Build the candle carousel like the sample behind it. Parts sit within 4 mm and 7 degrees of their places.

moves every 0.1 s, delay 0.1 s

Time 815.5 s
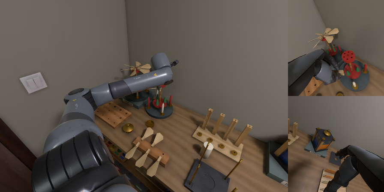C536 R639580249500600500582499558096t517487622i529606623m506607625r482607621e598540148 L520602414524597508557493418000t517463623i524443624m506455563r486457556e449574344 E554536

L500492528500483500500
L500496528500488500500
L501500523501494501500
L500501513
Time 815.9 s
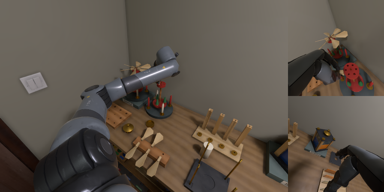C536 R639580249500600500582500558096t517487622i529606623m506607625r482607621e598540148 L520599426522597513574493433000t517463623i524443625m506455563r486457556e460574347 E554536

hold
hold
hold
L501501500
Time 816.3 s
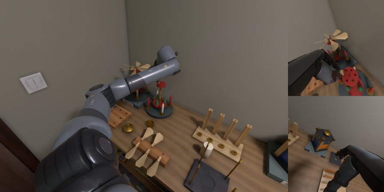C536 R639580249500600500582499558096t517487622i529606623m506607625r482607621e598540148 L520599428521597514574494433000t517463623i524443625m506455563r486457556e461574347 E554536

L501503499501499500500
L500503499
L499503500
L500503500
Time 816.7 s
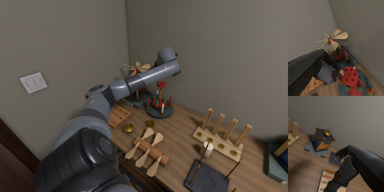C536 R639580249500600500582500558096t517487622i529606623m506607625r482607621e598540148 L520600428521597515575495434000t517463623i524443625m506455563r486457556e461574347 E554536

L500504499
hold
L500501500
hold
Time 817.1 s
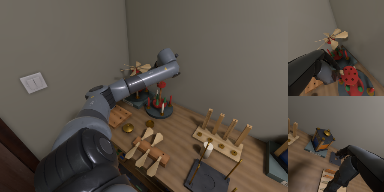C536 R639580249500600500582500558096t517487622i529606623m506607625r482607621e598540148 L520602428521597515575495434000t517463623i524443625m506455563r486457556e461575347 E554536

hold
L500505500
L500510501499500499500
L500508501
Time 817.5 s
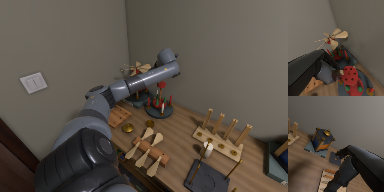C536 R639580249500600500582500558096t517487622i529606623m506607625r482607621e598540148 L521603428521597515575494434000t517463623i524443625m506455563r486457556e461576347 E554536

hold
hold
hold
hold
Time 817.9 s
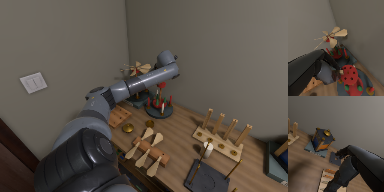C536 R639580249500600500582500558096t517487622i529606623m506607625r482607621e598540148 L520605428521597515575493434000t517463623i524443625m506455563r486457556e461576347 E554536

hold
Lt502493499i499507498
Lt501498499i500502499
Lt500501500i500499500
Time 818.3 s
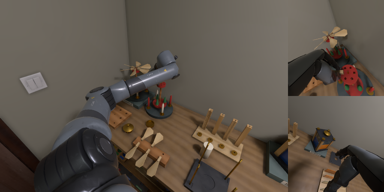C536 R639580249500600500582500558096t517487622i529606623m506607625r482607621e598540148 L521605428521597515575493434000t516464624i524443625m506455563r486457556e461576347 E554536

Lt500501500i500499500
L500500500500501500500t500502500i500498500
Lt500502500i500498500
hold
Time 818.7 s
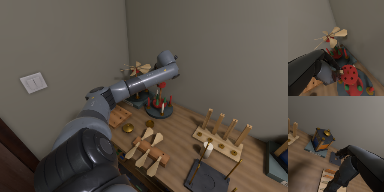C536 R639580249500600500582500558096t517487622i529606623m506607625r482607621e598540148 L521605428522597514574493433001t516466624i525441625m506455563r486457556e461576347 E554536

L500499500500499500500t500502500m500501502r500501502
L500492500i500499500m500501506r500502506
L499485499t501502500m500502507r500502507
L494479495500502501500m500501507r500502507
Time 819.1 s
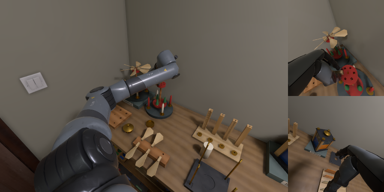C536 R639580249500600500582500558096t517487622i529606623m506607625r482607621e598540148 L521602428522597515575493434004t516468624i525439625m506456567r487459560e461575347 E554536

L489477491500506501500m500500506r500501505
L485480487501511502500e470486495
L484483485501515502500r500500502
L486487484501518502500m500500501
